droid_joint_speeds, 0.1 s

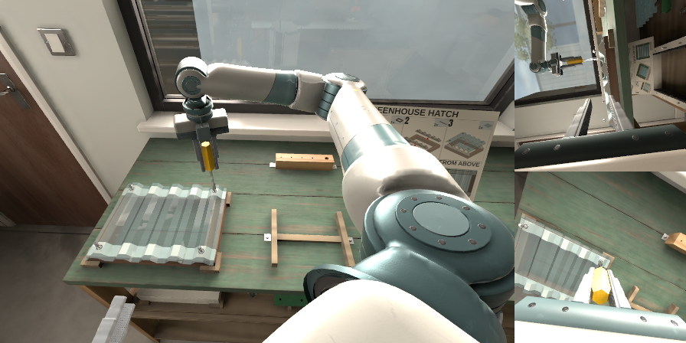R joints 77 54 -72 108 85 -100 -98, 575 -325 172, 0 0 -100, -49 -87 0, 28. L joints -12 32 -35 126 -137 6 -114, 440 29 68, 67 -74 1, 0 0 -100, 40. Torso joints 717. Base. Head -45 44. Camera 112 -59 646, 51 -51 -70, -71 -71 0

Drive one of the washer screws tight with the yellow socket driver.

[0.00, 0.00, 0.00, 0.00, 0.00, 0.00, 0.00, 1.00, 0.00, 0.00, 0.00, 0.00, 0.00, 0.00, 0.00, 0.69, 0.000, 0.000, 0.000, 0.00, 0.00, 0.00]
